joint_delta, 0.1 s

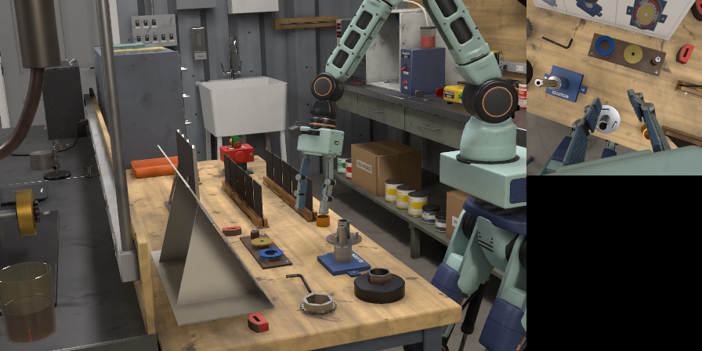R joints 16 23 -3 124 29 26 -73, 464 -84 941, 22 13 -97, 49 -87 0, 60. Torso joints 392. Base. Camera 1053 1403 1419, -29 -93 -24, -95 31 -5

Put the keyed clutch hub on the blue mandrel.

R476483481524476496532500
